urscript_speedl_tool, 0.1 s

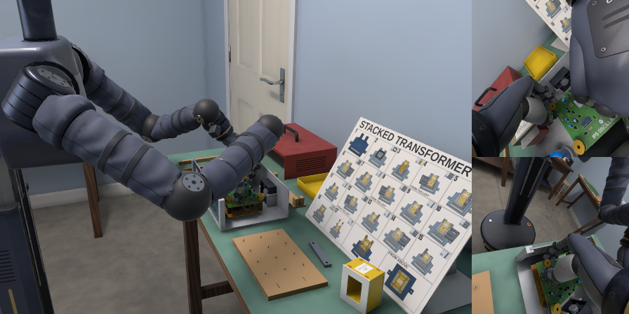R -26 507 999, 0 100 0, -90 0 44, 12, tips 15 30 125, 24 58 126, 7 57 126, -10 40 66, -21 39 60. L 19 507 1128, 0 100 0, -100 0 -7, 12, tips 14 -31 125, 24 -57 127, 6 -57 126, -10 -40 66, -21 -39 59. Base. Camera 1397, -1 37 93, 100 2 0

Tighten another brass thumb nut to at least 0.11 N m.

speedl(in_tool([0.003, -0.001, 0.003, 0.00, 0.01, 1.11]), a=5) # right
rq_move(255) # right
set_thumb([0.004, 0.083, -0.029]) # right
set_index([-0.005, -0.029, -0.016]) # right
set_middle([-0.009, -0.033, -0.016]) # right
set_ring([0.000, 0.000, -0.010]) # right
set_little([-0.002, 0.000, -0.012]) # right
speedl(in_tool([0.003, 0.004, 0.002, 0.00, 0.00, 1.09]), a=5) # left
rq_move(255) # left
set_thumb([0.009, -0.085, -0.023]) # left
set_index([-0.009, 0.038, -0.009]) # left
set_middle([0.000, 0.030, -0.006]) # left
set_ring([0.001, -0.010, -0.018]) # left
set_little([0.001, 0.000, -0.017]) # left
set_base([0.000, 0.000, 0.00])
